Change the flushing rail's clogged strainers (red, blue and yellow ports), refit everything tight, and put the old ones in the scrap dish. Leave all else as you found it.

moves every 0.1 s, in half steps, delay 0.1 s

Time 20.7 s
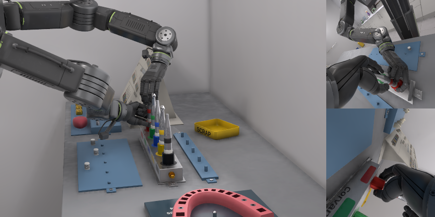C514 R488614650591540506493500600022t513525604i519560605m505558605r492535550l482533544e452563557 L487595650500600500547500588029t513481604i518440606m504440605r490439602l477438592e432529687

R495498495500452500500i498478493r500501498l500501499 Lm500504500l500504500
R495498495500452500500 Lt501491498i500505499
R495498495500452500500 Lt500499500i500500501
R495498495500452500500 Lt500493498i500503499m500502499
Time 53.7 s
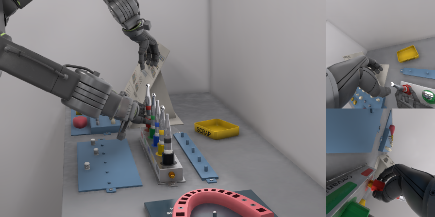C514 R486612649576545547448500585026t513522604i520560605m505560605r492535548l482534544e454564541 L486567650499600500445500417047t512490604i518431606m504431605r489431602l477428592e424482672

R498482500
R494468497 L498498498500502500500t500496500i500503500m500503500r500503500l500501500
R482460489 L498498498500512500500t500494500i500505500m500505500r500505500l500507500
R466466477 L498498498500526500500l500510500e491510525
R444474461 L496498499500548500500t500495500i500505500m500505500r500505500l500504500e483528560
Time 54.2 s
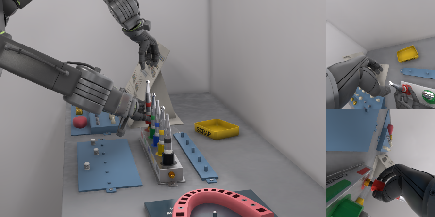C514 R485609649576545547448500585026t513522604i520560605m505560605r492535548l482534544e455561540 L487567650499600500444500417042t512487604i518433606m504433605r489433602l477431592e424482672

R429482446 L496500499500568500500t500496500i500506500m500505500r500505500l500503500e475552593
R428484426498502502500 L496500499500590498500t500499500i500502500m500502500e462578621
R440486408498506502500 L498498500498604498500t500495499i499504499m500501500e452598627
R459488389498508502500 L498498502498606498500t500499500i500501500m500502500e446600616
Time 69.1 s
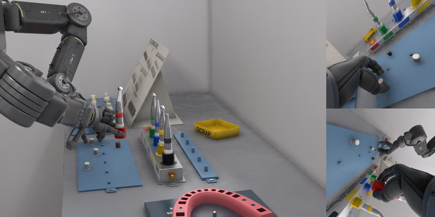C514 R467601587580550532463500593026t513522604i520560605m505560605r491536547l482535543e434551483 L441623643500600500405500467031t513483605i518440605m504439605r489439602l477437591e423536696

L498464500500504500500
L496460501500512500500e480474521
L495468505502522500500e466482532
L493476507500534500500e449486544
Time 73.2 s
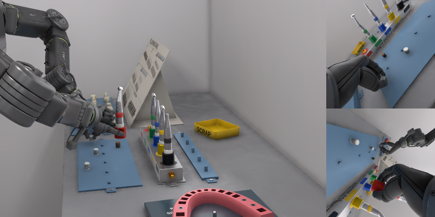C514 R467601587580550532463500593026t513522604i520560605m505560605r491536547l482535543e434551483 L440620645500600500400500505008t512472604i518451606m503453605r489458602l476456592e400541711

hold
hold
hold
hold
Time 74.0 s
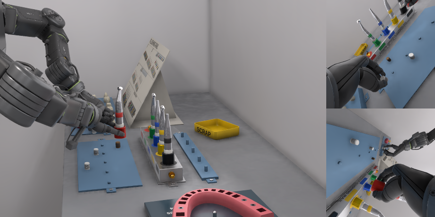C514 R467601587580550532463500593026t513522604i520560605m505560605r491536547l482535543e434551483 L444613645500600501400500506008t512472604i518451605m503453605r489458602l476456592e398540713

L630466514e559462476
L641472516t502493499e564464473
L641478518t502492498i499506498e565470467
L637484519
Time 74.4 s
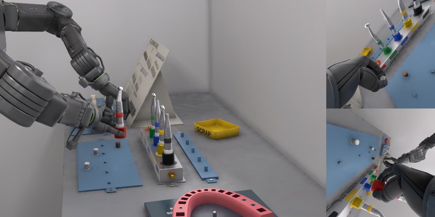C514 R467601587580550532463500593026t513522604i520560605m505560605r491536547l482535543e434551483 L464608647499600501400499506008t513472604i518451606m503453605r489458602l476456592e406534710

L619492518t501491497i499507498m500502499
L595500515
Rt500520493i499492498m500489496 L561514511t501492498
L531524506
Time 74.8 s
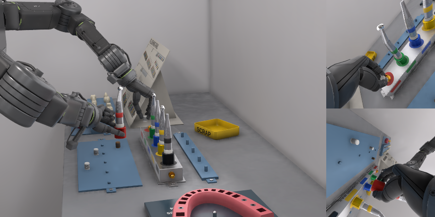C514 R467601587580550532463500593026t513522604i520560605m505560605r491536547l482535543e434551483 L484607649499600500400499506007t513471604i517451606m503453605r489458602l476456592e415531704

L511524504500500498500
Lt500494499i500506498
hold
Lm500501500
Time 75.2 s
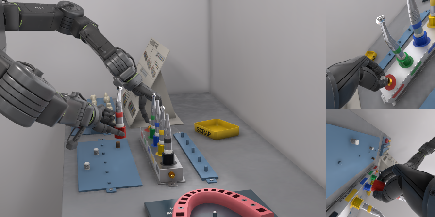C514 R467601587580550532463500593026t512522604i520560605m506560605r491536547l482535543e434551483 L487611650500600500400500506007t513472605i518451606m503453605r489458602l476456592e417534702

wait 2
L496500499
hold
L496502499
L496502499
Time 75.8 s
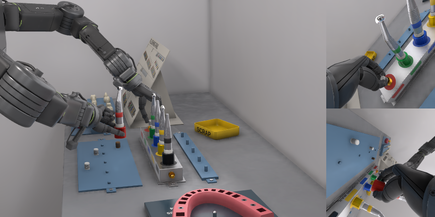C514 R467601587580550532463500593026t512522604i520560605m506560605r491536547l482535543e434551483 L487611650500600500400500506008t512472605i518451606m503453605r489458602l476456592e417534702

L496504499
L498504500
Rt502520494i499492499m499489496 L498504500
L498504500
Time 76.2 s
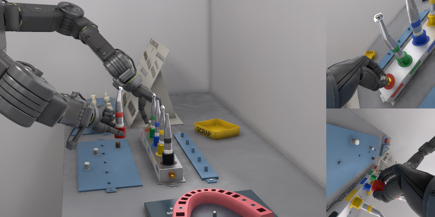C514 R467601587580550532463500593026t512522604i520560605m506560605r491536547l482535543e434551483 L486612650500600500400500506008t512472605i518451606m503453605r489458602l476456592e417534702

L498502500
hold
hold
L498500500
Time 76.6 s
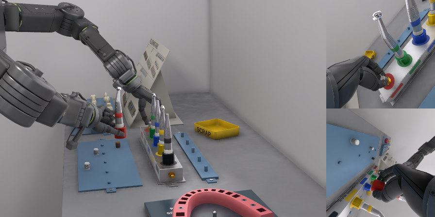C514 R467601587580550532463500593026t513522604i520561606m505560605r491536547l482535543e434551483 L486612650500600500400500506008t512472605i518451606m503453605r489458602l476456592e417535702

L498502500
L498504500
L498504500t501495499i500504499
Lt500498500i500501500m500501500
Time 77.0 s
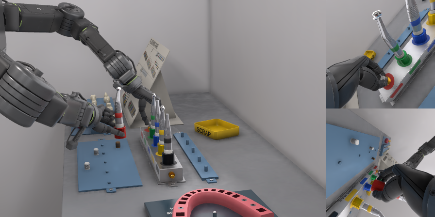C514 R467601587580550532463500593026t513522604i520561606m505560605r491536547l482535543e434551483 L486613650500600501400500506008t512472605i518451606m503453605r489458602l476456592e417535702

Lt500501500i500499500m500499500r500499500l500499500
Lt500501500i500499500m500498500r500498500l500498500
Lt500502500i500498500m500497500r500497500l500497500
Lt500503500i500497500m500497500r500497500l500497500
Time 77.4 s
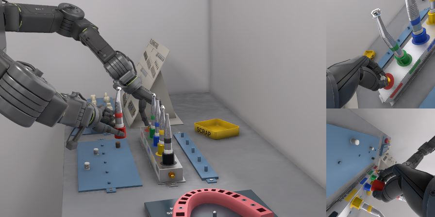C514 R467601587580550532463500593026t513522604i520561606m505560605r491536547l482535543e434551483 L486613650500600500400500506010t512473605i518450606m503452605r489457602l476455592e417535702

Lt500505500i500494500m500494500r500493500l500494500
Li500494500m500493500r500488500l500490500
Lr500489500
Li500498499l500492500
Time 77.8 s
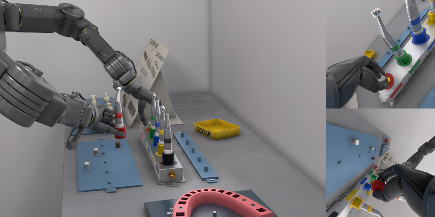C514 R467601587580550532463500593026t513522604i520561606m505560605r491536547l482535543e434551483 L486613650500600500400500506020t512478605i518444606m503446605r489450602l476449592e417535702

hold
hold
Lt500500499
hold
L498496500
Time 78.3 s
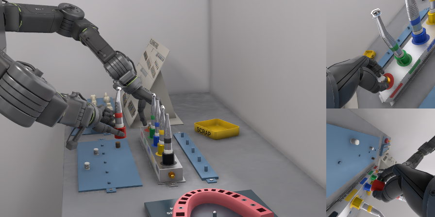C514 R467601587580550532463500593026t513522604i520561606m505560605r491536547l482535543e434551483 L486613650500600500400500506023t512478605i518443605m503443605r489442602l476441592e417535702

L498482500
L498464500t500502500i500498500m501498500r500498500l501498500e497474506
L498444500e497464506
R497498504t500520493i499491498 L498426502e495456507
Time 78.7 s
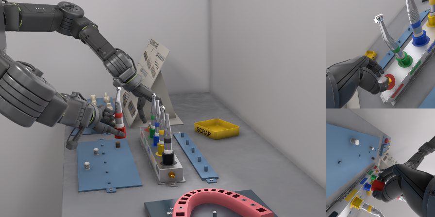C514 R467601587580550532463500593026t513522604i520561606m505560605r491536547l482535543e434551483 L487610650500600500400500506025t512479604i518442605m503442605r489442602l477440592e417534702

R497500526500506498500 L498406500m500499500e486446512
R496502556500514498500 L498388500t500503500i500497500m500497500r500497500l500497500e486442510
R495504593500524498500 L498374502t500509500i500492500m500491499r500492500l500491500e479436512
R494504621500532500500 L498368502t500511500i500489500m500489499r500489500l500489500e480436509
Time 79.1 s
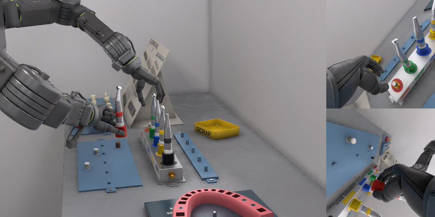C514 R467601592582550529467500594026t513522604i520561605m505560605r491536547l482535543e436553486 L487595650500600501400500506029t512481604i518439605m504440605r489439602l477437592e415526704

R495506637500536498500 L498372502m500491500e478440508
R493506647500538498500 L498382500e483448503
R493504649500538498500 L498402500e488458500
R493504651500540498500 L498424498500498500500
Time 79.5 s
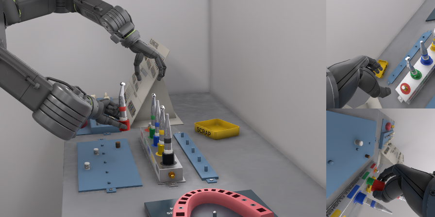C514 R468603613586549512486500599026t513522604i520561605m505560605r491536547l482535543e446566509 L487575650500600500400500506049t512491604i518429605m504429605r489429602l477428592e412516705

R493504649500540498500e490552699 L498454500500490500500
R493504649502540498500e464546695 L498478500500476500500
R496504644502538498500e450532684 L498492498500456500500
R502504631502534498500 L499498496500434500500
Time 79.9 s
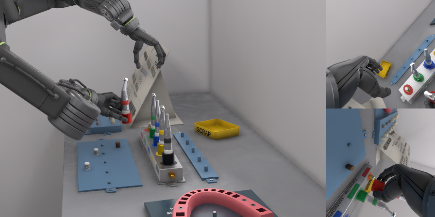C514 R468604637587549492509499600026t513522604i520561605m505560605r491536547l482535543e446576541 L487567651500600500400500498049t512491604i518429605m504429605r489429602l477427592e411512705

R523504596500526498500 L497498493500414500500e550458448
R546506559500518498500 L497498493500400500500e559428423
R567506520 L499498494502392500500e563404398
R576506496 L499496496502390500500e558400385
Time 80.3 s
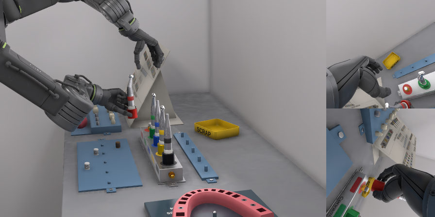C514 R472605652585548479524499597026t513522604i520561605m505560605r491536547l482535543e439578563 L486568650499600499412499453049t512491604i518429605m504429605r489429602l477427592e417506698

R572506485 L500496498504394499500e551410379
R562504483 L498494502502406498500e539426385
R541502489 L498496502502426498500e530446404
R520500493 L498498502502444500500e520464422
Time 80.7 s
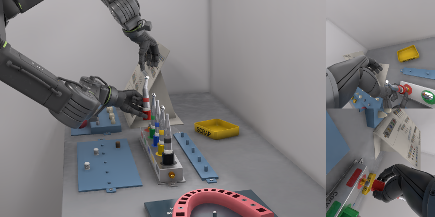C514 R484606650585548479525499597026t513522604i520561605m505560605r491536547l482535543e441575563 L487568650500600500451499413049t512491604i518429605m504429605r489429602l477427592e426491680

L498508500502460500500e520480437
L498520498502466500500e520492445
L498536498500466500500e526510456
L496548497500460500500
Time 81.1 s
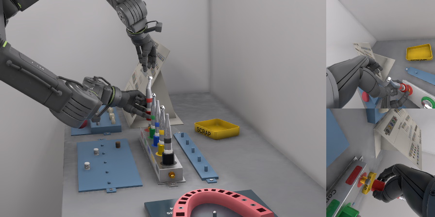C514 R486606650585548479524499597026t513522604i520561605m505560605r491536547l482535543e442575562 L487569651500600500474500403049t512491604i518429605m504429605r489429602l477427592e428486669

L496556497500456500500
L498560500500454500500t501496500i500503500m500503500r500503500l500503500
L498560500500454500500t501494500i500506500m500508500r500508500l500505500
L498556498500458500500t500494500m500510500r500505500l500505500e532548471
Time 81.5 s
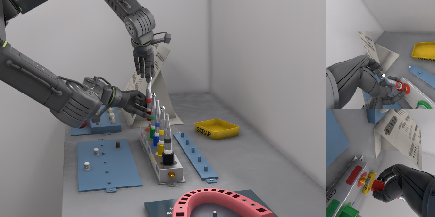C514 R486607650585548479524499597026t513522604i520561605m505560605r491536547l482535543e442575562 L487579651499600500499500400047t512490604i518431605m504430605r489431602l477429592e434492663

L496546497502464500500t500495500i500505500m500505500r500505500l500505500e525538472
L496534497502474498500t500496500i500505500m500504500r500504500l500505500e519528475
L496520497500484498500t500497500r500504500l500504500e513518486
Lt500500501i499500500m500501500
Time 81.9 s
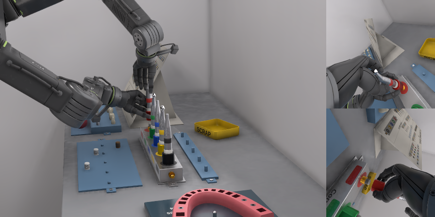C514 R486606650585548479524499597026t513522604i520561605m505560605r491536547l482535543e442575562 L486586651500600500518500402033t513484604i518438605m504438605r489437602l477436592e438498659

Lt500495500i499502500m500502500l500501500
Lt500497500i500504500m500503500r500503500l500504500
Lt500494500m500505500r500505500l500505500
Lt500495500i500504500m500505500r500506500l500505500
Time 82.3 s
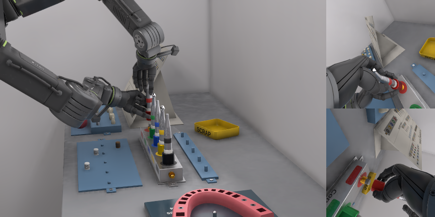C514 R486607650585548479524499597026t513522604i520561605m505560605r491536547l482535543e442575562 L486587650500600500520500402027t513480604i518441605m504441605r489440602l477439592e439499659

Li500504500m500505500r500506500l500505500
Lt500496500i500504500m500505500r500506500l500505500
Lt500496500i500504500m500505500r500506500l500505500
Lt500495500i500504500m500505500r500506500l500505500
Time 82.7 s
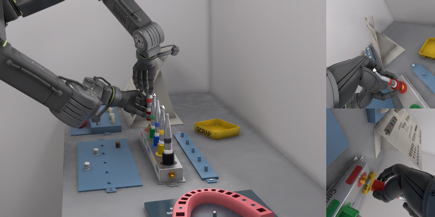C514 R486607650585548479524499597026t513522604i520561605m505560605r491536547l482535543e442575562 L486587650500600500520500402016t513475605i518445605m504447605r489448602l477445592e439499659

Lt500495500i500504500m500506500r500506500l500505500
Lt500500499i500504500m500500499r500506500l500505500
Lt500500499i500505500r500506500l500505500
Li500505500l500505500
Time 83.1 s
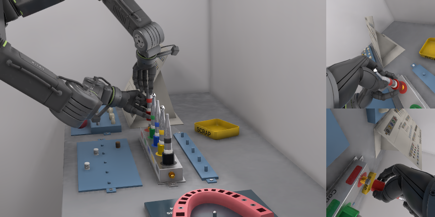C514 R486607650585548479524499597026t513522604i520561605m505560605r491536547l482535543e442575562 L486587650500600500520500402012t513474605i518450605m504449606r489455603l477451592e439499659

Lt500494499i500501499m500503499r500500499l500502500
Lt501488497i500502498m500504499
Lt500492499i500500499m500503500r500498500
Li500502499m500504499
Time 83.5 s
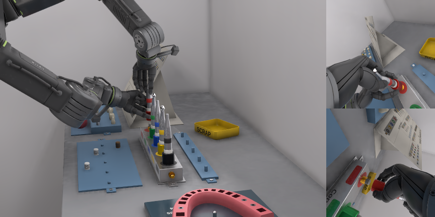C514 R486607650585548479524499597026t513522604i520561605m505560605r491536547l482535543e442575562 L486587650500600500520500402010t513472604i518450605m504449605r489456602l477454592e439499659

Li499503499
Lt500493498
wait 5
L496498497m500505498
hold
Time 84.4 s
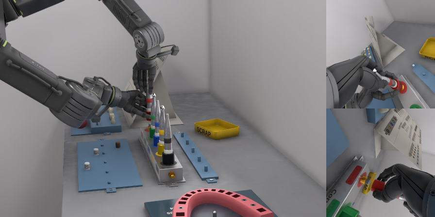C514 R486607650585548479524499597026t513522604i520561605m505560605r491536547l482535543e442575562 L486587650500600500520500402010t513472605i517450605m503449606r489456602l477454592e439499659

hold
L498498498t500492498
Li500504499
hold
R496500497 L496502499m501506498
R494508499 L494508499
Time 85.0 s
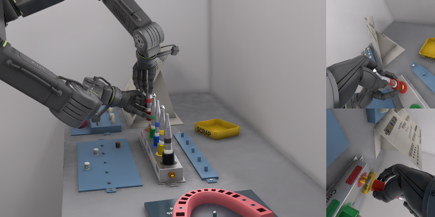C514 R486607650585548479524499597026t513522604i520561605m505560605r491536547l482535543e442575562 L486587650500600500520500402010t513472605i517450605m503449606r489456602l477454592e439499659

R494514499 L494516501t500491497
R494520499 L494520499
R496520499 L496520499
R498518500 L498518498
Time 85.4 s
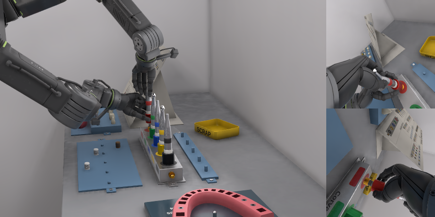C514 R485609650585548479524499597026t513522604i520561605m505560605r491536547l482535543e441576562 L486590651500600500520500402010t513472605i517450605m504450606r489456602l477454592e439500659

R498514498 L498514498
R498510498 L498512498
R498508498 L498510498
R498508498 L498508500
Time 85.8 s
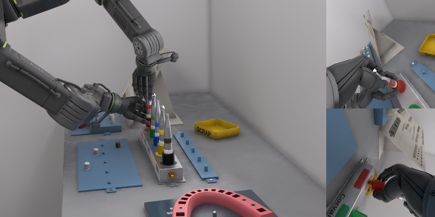C514 R485612650585548479524499597026t513522604i520561605m505560605r491536547l482535543e440576563 L486592651500600500520500402010t513472605i517450605m504450606r489456602l477454592e440502659

L498506500
hold
hold
hold
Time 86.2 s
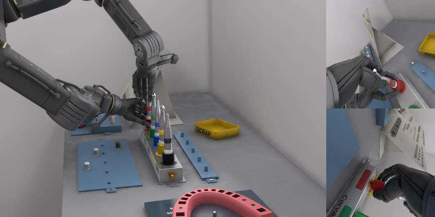C514 R485613650585548479524499597026t513522604i520561605m505560605r491536547l482535543e440577563 L486593651500600500520500402010t513472605i517450605m504450606r489456602l477454592e440503659

R496500497 L496502497t500489497i500504499m500507497
R496504497 L496504497t501483494i500508498m500509496
L496506497t502480492i500509497m500510495
R498504498500500498500t500514496i500493498m500492497 L498504498500502500500t502479492r500501500
R505502497498498491500t500505499i500497499m500497499 L501500496500512500500i499509496m501511495l500501500
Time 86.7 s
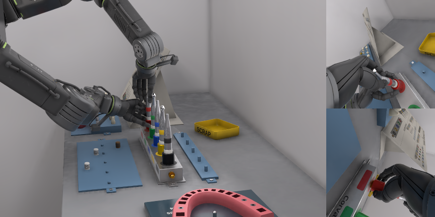C514 R485614650585548479524499597026t513523604i520561606m505561605r491536547l482535543e440577563 L486594651500600500520499402008t514472604i518451605m503451605r489456602l477454592e440503659

R509498496495494485500t500499500i499500500m500500499 L499498496502528502500t500478491m501505498
R511498496495490485500t500498500i499501500m500501500 L498498498500554500500i499510496e490490519
R509498494496484491500t500498500i500502500m500502500 L498500498500578500500e483492546
R505498495499478496500t499498500i500502500m500502500 L498498500500602500500t497480492e473488568
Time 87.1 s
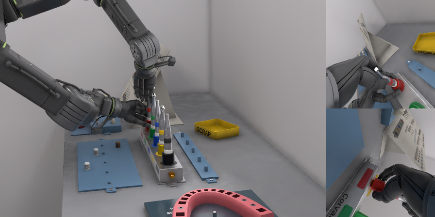C514 R486614650589542481521500598030t513520604i519563605m506562605r491536547l482535543e440577563 L486594650500600500502500400007t517471604i519450605m503452604r489457602l477455592e440502659

R501498496500474498500t500493500i500505500m500505500r500499501l500500501 L498500500500620500500e464500595
R498500498500472500500i500504500m500503500r500498503l501498502 L498500500500632500500e453524622
R498500498500472500500t500495500i500501500r500499505l500499504 L496500497498636500500e439554645
R498500498500472500500l500499503 L496500497498636500500e423576655
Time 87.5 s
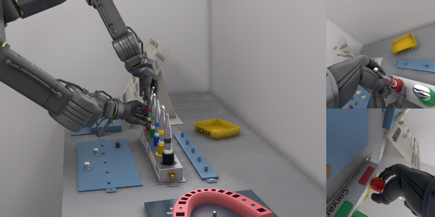C514 R487613650591541494507500600040t513515604i520567605m506566605r491534549l482533544e443576558 L486594650499600501441500419007t517471604i519451605m503452605r489457602l477455592e435502672

R499498496500472500500r500500502 L498500498498636500500e410592648
R499498496500472500500r500500502l501500501 L498500500498636498500e408586623
R499498494500472500500l501500501 L498498500498636498500e416566594
R501498494502474500500r500500503l501500501 L496500499498632498500i498511496m501508497e436540561
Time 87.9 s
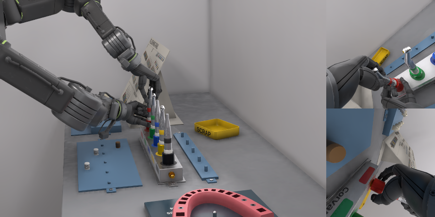C514 R487614650591541508491500600040t513513604i519566605m506566605r491534552l482533547e446574552 L486594650498600500402498482007t516471604i519451605m503451605r489457602l477455592e423514696

R501498494502474500500r500500502l500500501 L498500500498626498500e457520537
R499498496500476500500r500500502l500500501 L498500500498616498500
R499498496500478500500l500500501 L500498500499606496500e488528512
R499498496500478500500l500500501 L502498500498602498500e494568511
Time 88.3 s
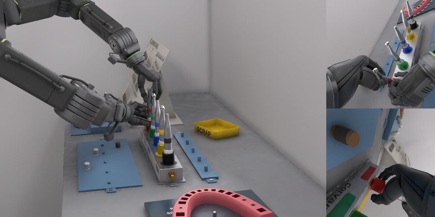C514 R487614650589541521477500597040t513513604i519566605m506566605r491534555l482533548e448572548 L486594650498600501413498550008t516471604i519450605m503450605r489457602l477455592e414518704

R499498496500478500500l500500501 L500498500496610497500
R501500496500476500500 L500498500496622499500
R503500496500474500500l501500501 L500498498496632499500
R503500496500472502500t500502500i500498500m500498500 L500498498496634499500e570538440
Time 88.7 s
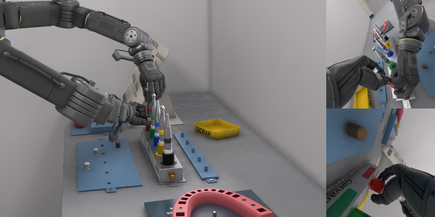C514 R487614650586540532465500594040t513513604i519566605m506566605r491534555l482533549e450570545 L486594650500600502458498591008t516471604i519450605m503451605r489457602l477455592e414529704

R500498498500474502500t500505500i500495500m500495500 L498498498496628501500
R499498496500476500500 L499498496496616501500e580496419
R499498496502482500500t500504500i500495500m500495500 L499498496498592502500e569482425
R499498496502486500500t500503500i500495500m500495500 L499498496500566500500t498485495i499510497m500508497e559464436
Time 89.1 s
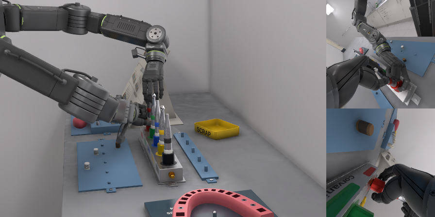C514 R487614650580541544452500588032t513517604i519562605m506562605r491534555l482533550e452567543 L486594650500600500525500597007t516471604i519450605m503451605r489457602l477455592e425534695

R498498498500494500500t500503500i500499500m500495500 L499496496500528500500t499494498i499504499m500503499
R498498498500502500500t500503500m500495500 L498498498500494498500t499500500i500499500m500499500e509474494
R496498499500510500500t499504500m499500500 L498498498500456500500t500501500m501498500r500498500l500498500
R496498499500516500500t500502500i500497499m500498499 L498498498502426500500t499501499i500498499m500497500r500497500l500497500
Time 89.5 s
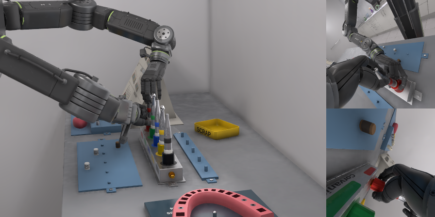C514 R487614650578541547449500586028t513520604i520561606m506558606r491534555l482533550e452567542 L486594650500600499540500592010t517472605i519449606m503451605r489457602l477455592e431529688

R496498499500522500500t500509498i500493499m500494498r500500499l500500499 L498498498502400500500t499502499i500498499m500497500r500496500l500496500
R496498499500526500500t502517495i499489498m500489496r500500497l500500498 L498498498500382500500t499505500i500495500m500494500r500494500l500494500e438468562
R496498499500530500500t502520494i499488498m499489496 L496498499500374498500t498509500i499490500m500491500r500485500l500487500e437458556
R496498497500530500500t502521494i499488497m499488496l501500498e490512521 L496496497498372498500t498507500i499492500e448452541
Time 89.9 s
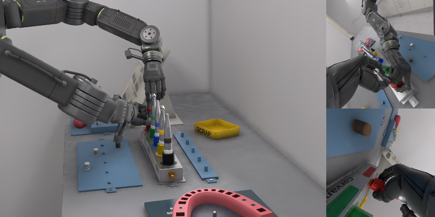C514 R487614651583541537460500592024t513521604i520559605m506557605r491534554l482533549e451568543 L487595651500600501486499599018t516476604i519445605m503446605r489451602l477450592e423525697

R496498497500526500500r500500498l501500498 L497496495498388498500t498504500i499496500
R496498497500520498500r500500498 L498494491496410497500t498501500l500496500
R496498497500516498500r500500498l500500498 L498496491496428497500i500501500
R497498495500514498500 L497496495498438500500l500498500e520414457
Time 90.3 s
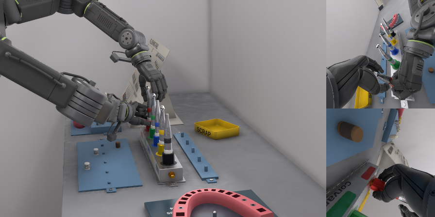C514 R487614651588541525473500596024t513522604i520558605m505557605r492534551l483533546e450570546 L487595651500600501432499573029t513481604i518439605m503440605r489439602l477439592e416515702

R497498495500514500500r500500498l500500498 L494498497500438502500e513448472
R496498497500516500500 L495498495500430502500
R496498497500520500500 L497498495500420500500
R496498497500522500500r500501498l500501499 L500496498501408496500
